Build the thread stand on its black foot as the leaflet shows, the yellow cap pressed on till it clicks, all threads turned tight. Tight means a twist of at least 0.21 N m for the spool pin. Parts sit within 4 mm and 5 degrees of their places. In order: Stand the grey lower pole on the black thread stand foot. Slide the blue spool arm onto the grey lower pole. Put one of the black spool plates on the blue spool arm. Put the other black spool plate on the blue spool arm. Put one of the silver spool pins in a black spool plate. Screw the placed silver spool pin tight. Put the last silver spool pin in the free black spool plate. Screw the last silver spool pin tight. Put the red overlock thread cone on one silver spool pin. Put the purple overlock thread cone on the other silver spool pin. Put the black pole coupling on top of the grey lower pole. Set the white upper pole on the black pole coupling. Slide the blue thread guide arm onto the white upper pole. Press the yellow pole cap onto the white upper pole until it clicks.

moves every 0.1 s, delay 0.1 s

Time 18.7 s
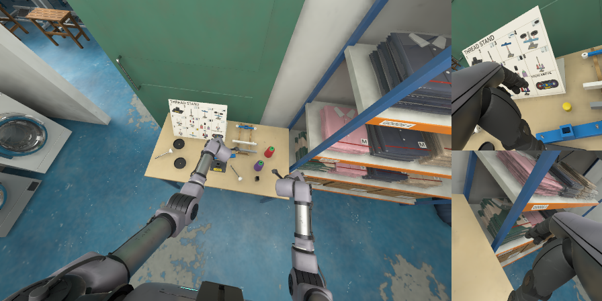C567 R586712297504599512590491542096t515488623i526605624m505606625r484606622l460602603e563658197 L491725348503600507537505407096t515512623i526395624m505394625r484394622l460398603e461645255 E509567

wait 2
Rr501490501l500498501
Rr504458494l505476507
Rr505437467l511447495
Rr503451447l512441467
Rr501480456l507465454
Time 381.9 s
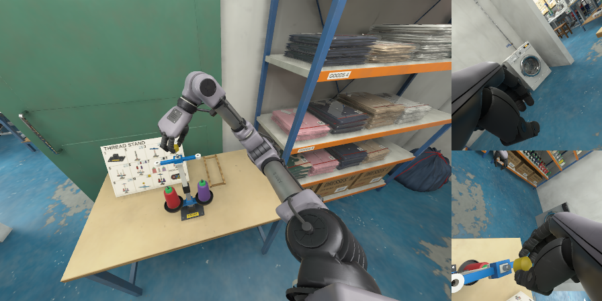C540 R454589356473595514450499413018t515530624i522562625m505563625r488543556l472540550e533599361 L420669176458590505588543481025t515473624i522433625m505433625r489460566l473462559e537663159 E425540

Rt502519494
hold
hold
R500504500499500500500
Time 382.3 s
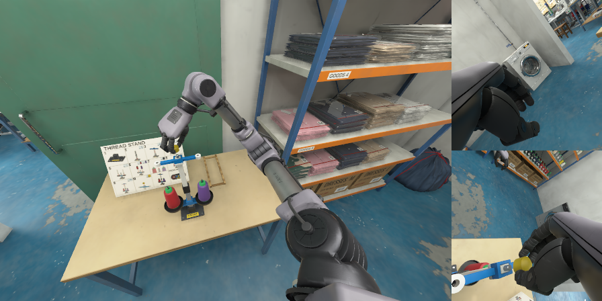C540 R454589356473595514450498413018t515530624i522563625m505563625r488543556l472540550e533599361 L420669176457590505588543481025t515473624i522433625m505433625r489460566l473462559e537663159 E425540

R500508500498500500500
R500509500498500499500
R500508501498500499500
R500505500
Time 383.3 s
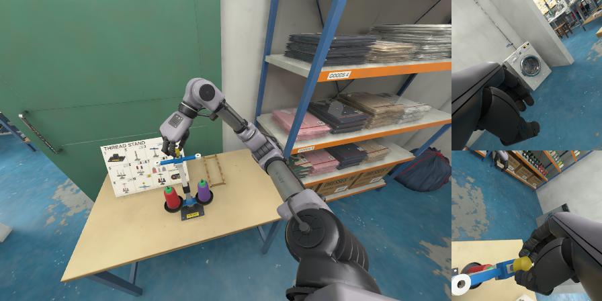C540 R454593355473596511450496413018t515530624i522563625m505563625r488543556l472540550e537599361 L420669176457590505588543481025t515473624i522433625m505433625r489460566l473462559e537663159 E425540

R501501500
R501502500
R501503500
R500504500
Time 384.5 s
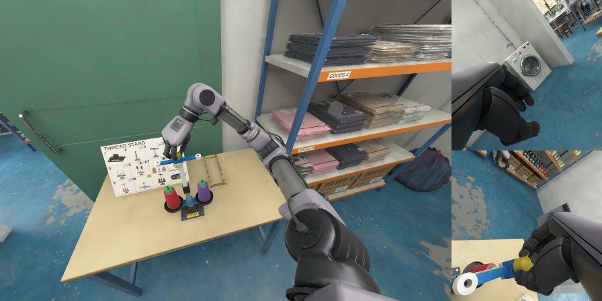C540 R455597355473596511450496413018t515530624i522563625m505563625r488543556l472540550e542597361 L420669176457590506588543481025t515473624i522433625m505433625r489460566l473462559e537663159 E425540

Rt504526490i499486495m500487494
Rt504528489i499486495m500486494
R500503500
R500505500
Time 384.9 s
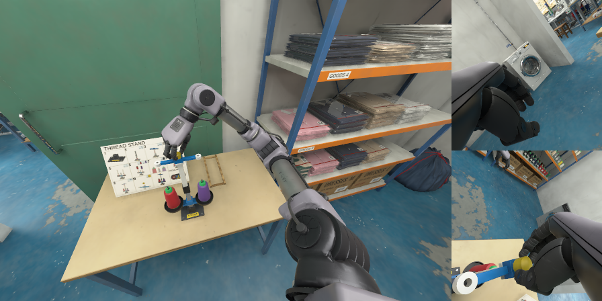C540 R455597356473596511450496413017t515530624i522562625m505563625r488543556l472540550e542597361 L420669176457590505588543481025t515473624i522433625m505433625r489460566l473462559e537663159 E425540

R500506499
R500508499
R500509499
R501500499
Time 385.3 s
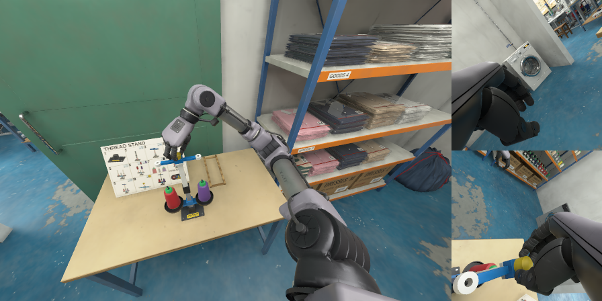C540 R455598356473596511450496413017t515530624i522562625m505563625r488543556l472540550e543596361 L420669176457590506588543481025t515473624i522433625m505433625r489460566l473462559e537663159 E425540

R501500499
hold
hold
hold
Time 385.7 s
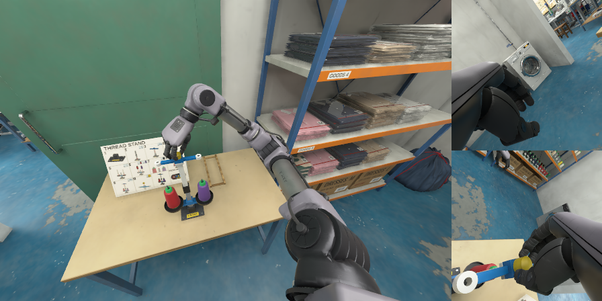C540 R455597355473596511450496413017t516530624i522562625m505563625r488543556l472540550e542597361 L420669176457590505588543481025t515473624i522433625m505433625r489460566l473462559e537663159 E425540

hold
Rt501520493i499490497m500490496
Rt500506498i500497499m500497499
Rt500499500i500501500m500501500
hold
Ri500501500m500501500
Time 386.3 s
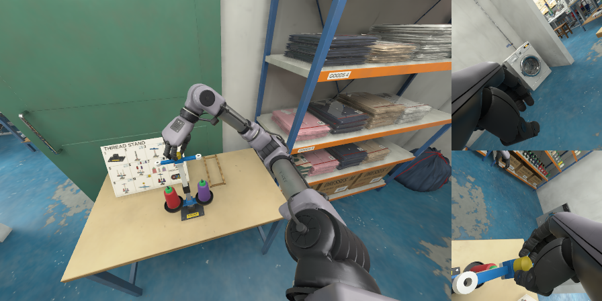C540 R455597356473596511450496413020t515529624i522563625m505564625r488543556l472540550e542597361 L420669176457590505588543481025t515473624i522433625m505433625r489460566l473462559e537663159 E425540

Rt501500500
Rt500497500i500503500m500503500
Rt500493500i501507500m500507500r500499503l500499503
Rt500494500r500499505l501498505
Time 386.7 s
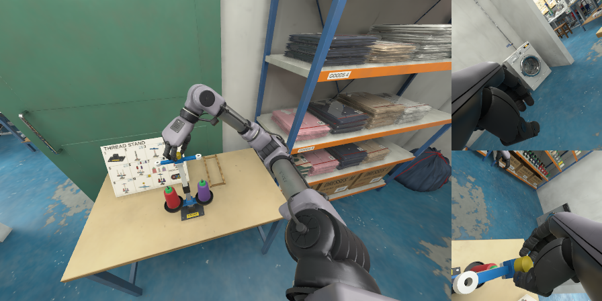C540 R455597355473596511450496413025t515526624i522566625m505567625r488543556l472540551e542597361 L420669176457590505588543481025t515473624i522433625m505433625r489460566l473462559e537663159 E425540

Rt500497500m500503500r500499505l501498506
Rr500499505l500499505
Rr500499504l500500504
Rr500499504l500500502
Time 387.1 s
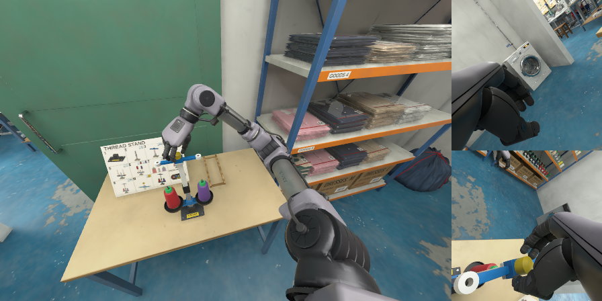C540 R455597355473596511450496413035t515522624i523572625m505571625r489541563l473538558e542597361 L420669176457590505588543481025t515473624i522433625m505433625r489460566l473462559e537663159 E425540

hold
hold
hold
R501493500t500498500i500502500m500503500
R501486500
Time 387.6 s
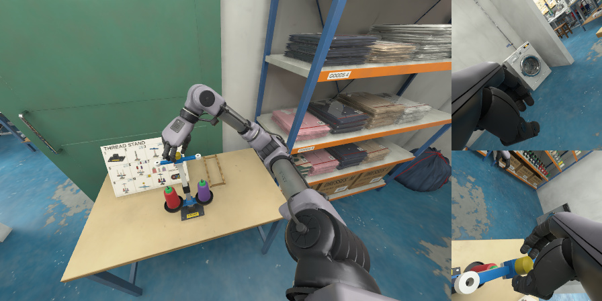C540 R455597355474596511450496413035t515522624i523572625m505571625r489541566l473538559e542597361 L420669176457590505588543481025t515473624i522433625m505433625r489460566l473462559e537663159 E425540

R501481499t500497500i500503500m500504500
R502479497m500502500
R504480490
R506481483
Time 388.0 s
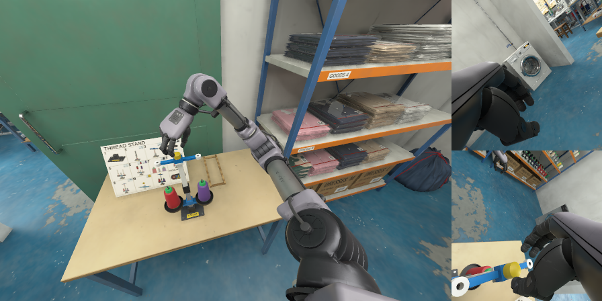C540 R456588354473596511450496413041t515519624i523575625m505575625r489541566l473538559e537597361 L420669176457590505588543481025t515473624i522433625m505433625r489460566l473462559e537663159 E425540

R506482480
R506483479t500499500i500501500m500501500
R505484480
R504487482t500498500i500502500m500502500
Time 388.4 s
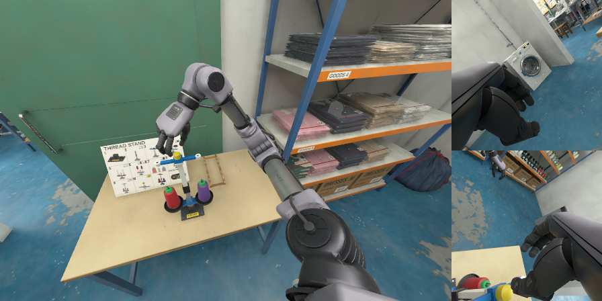C540 R458580345473596511450496413042t515518624i523575625m505576625r489541566l473538559e533596361 L420669176457590505588543481025t515473624i522433625m505433625r489460566l473462559e537663159 E425540

R503490486499500500500t500497500i500503500m500503500
R502493491i500502500m500501500
R502495495t500495500i500504500m500504500
R501497496t500498500i500502500m500501500
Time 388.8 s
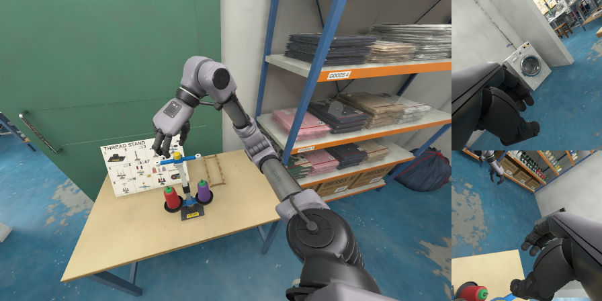C540 R460576340473596511450496413048t515515624i523578625m505578625r489541566l473538559e530595361 L420669176457590505588543481025t515473624i522433625m505433625r489460566l473462559e537663159 E425540

R501497496t500496500i500504500m500504500
R501497496t500499500i500501500m500501500
R501497497t500496500i500504500m500504500
R501498497t500499500i500501500m500501500
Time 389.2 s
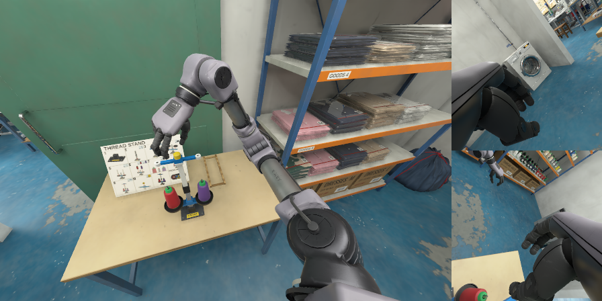C540 R460575338473596511450496413054t515512624i524582625m505582625r489541566l473538559e529595361 L420669176457590505588543481025t515473624i522433625m505433625r489460566l473462559e537663159 E425540

R501498496t500496500i500504500m500504500
R501497496t500499500i500501500m500501500
R501497497t500496500i500504500m500504500
R501498497t500493500i501506500m500507500
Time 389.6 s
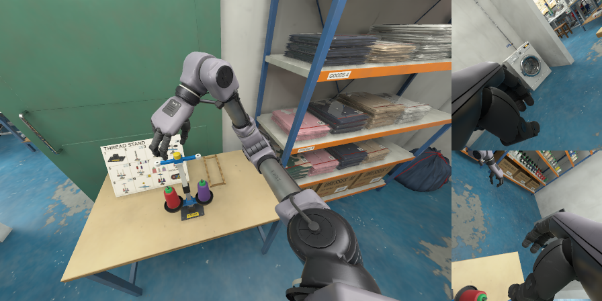C540 R461574337473596511450496413060t515509624i524585625m505585625r489541566l473538559e528595361 L420669176457590505588543481025t515473624i522433625m505433625r489460566l473462559e537663159 E425540

Ri501506500
hold
Ri500502500
R500499500
hold
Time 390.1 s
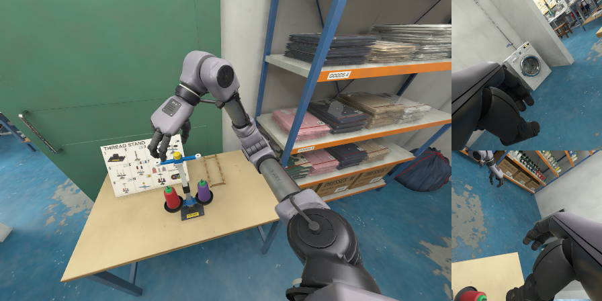C540 R461573336473596511450496413074t515502624i525591625m505591625r489541566l473538559e527595361 L420669176457590505588543481025t515473624i522433625m505433625r489460566l473462559e537663159 E425540

hold
hold
hold
hold
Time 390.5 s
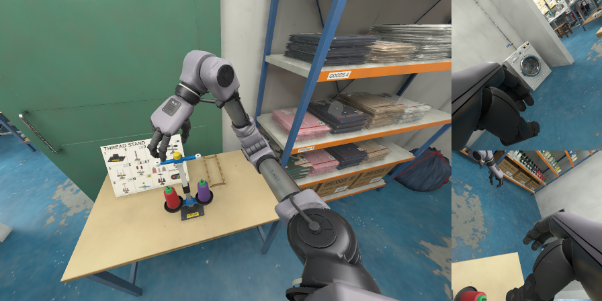C540 R461573336473596511450496413074t515502624i525592625m505591625r489541566l473538559e527595360 L420669176457590505588543481025t515473624i522433625m505433625r489460566l473462559e537663159 E425540

hold
hold
hold
hold
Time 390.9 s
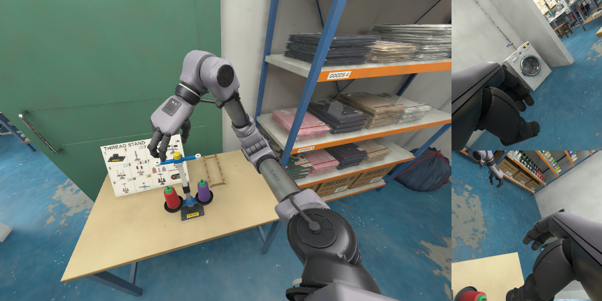C540 R461573336473596511450496413074t515502624i525592625m505591625r489541566l473538559e527595360 L420669176457590505588543481025t515473624i522433625m505433625r489460566l473462559e537663159 E425540

done
